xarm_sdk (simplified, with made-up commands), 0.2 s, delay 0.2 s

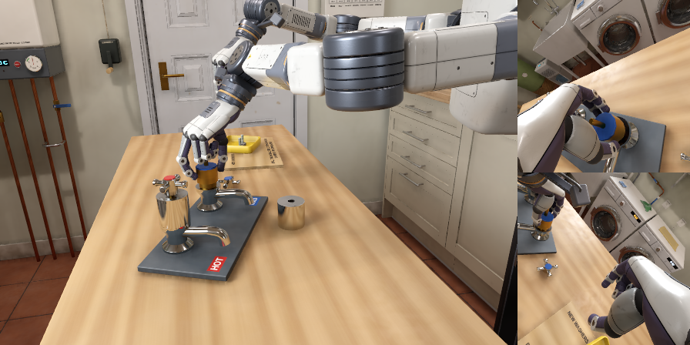R 650 -84 203, 0 0 -100, 76 65 0, 30, tips 15 15 124, 15 77 125, 6 44 74, -10 40 66, -22 39 60. L 650 181 97, 0 -1 -100, -77 -64 0, 45, tips 15 -16 125, 24 -77 125, 6 -77 125, -10 -40 66, -22 -39 59. Base. Camera 412 912 368, 17 -92 -35, -99 -16 -4
right.set_servo_cartesian([649.5, -83.9, 202.7, 180.0, -0.2, 130.2])
right.set_gripper_position(266)
right.move_thumb(14.7, 15.4, 124.0)
right.move_index(15.2, 77.4, 125.0)
right.move_middle(6.3, 43.6, 74.1)
right.move_ring(-9.8, 40.0, 65.8)
right.move_little(-21.6, 38.7, 59.7)
left.set_servo_cartesian([649.9, 181.3, 96.8, 179.7, -0.7, -50.4])
left.set_gripper_position(402)
left.move_thumb(15.3, -16.4, 124.5)
left.move_index(23.8, -76.9, 125.5)
left.move_middle(6.1, -76.7, 125.5)
left.move_ring(-9.9, -39.9, 66.3)
left.move_little(-21.6, -39.5, 59.0)
base.move(0.0, 0.0, 0.0)

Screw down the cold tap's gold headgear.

right.set_servo_cartesian([649.8, -83.7, 202.2, 180.0, -0.2, 130.2])
right.set_gripper_position(268)
right.move_thumb(14.8, 15.0, 123.9)
right.move_middle(6.3, 43.7, 74.2)
right.move_ring(-9.8, 39.9, 65.7)
right.move_little(-21.3, 38.6, 59.7)
left.set_servo_cartesian([649.1, 181.1, 96.2, 179.9, 0.2, 2.9])
left.set_gripper_position(400)
left.move_thumb(15.4, -16.5, 124.6)
left.move_index(23.3, -76.8, 125.5)
left.move_middle(6.2, -76.6, 125.5)
left.move_ring(-9.9, -39.8, 66.3)
left.move_little(-21.7, -39.5, 58.4)
base.move(0.0, 0.1, 0.0)
